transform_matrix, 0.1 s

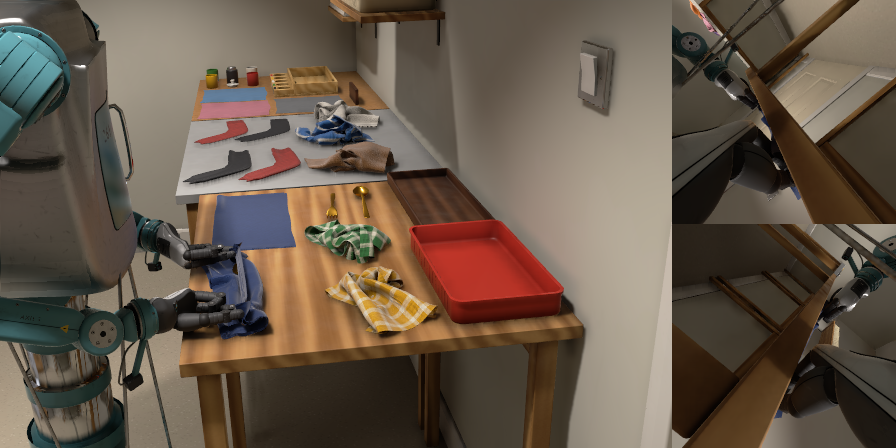R 305 -137 30, 98 -20 -7, 20 98 0, 0, tips 14 41 125, 16 54 126, 7 45 63. L 307 115 29, 100 0 -7, -1 100 -1, 0, tips 15 -39 125, 17 -53 126, 7 -45 63. Base. Camera 277 -1233 603, 17 92 -37, 98 -19 -3
right matrix: -0.073 0.203 0.977 0.305 0.016 0.979 -0.202 -0.137 -0.997 0.001 -0.074 0.030; gripper: 0.000; thumb: 0.014 0.041 0.125; index: 0.016 0.054 0.126; middle: 0.007 0.045 0.063
left matrix: -0.073 -0.005 0.997 0.307 -0.007 1.000 0.005 0.115 -0.997 -0.007 -0.073 0.029; gripper: 0.000; thumb: 0.015 -0.039 0.125; index: 0.017 -0.053 0.126; middle: 0.007 -0.045 0.063
base: 0.000 0.000 0.000

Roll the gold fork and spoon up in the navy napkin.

right matrix: -0.029 0.211 0.977 0.308 0.008 0.977 -0.211 -0.137 -1.000 0.002 -0.030 0.037; thumb: 0.017 0.062 0.116; index: 0.021 0.032 0.117; middle: 0.007 0.045 0.062
left matrix: -0.020 -0.005 1.000 0.309 0.002 1.000 0.005 0.115 -1.000 0.002 -0.020 0.036; thumb: 0.017 -0.063 0.116; index: 0.020 -0.030 0.116
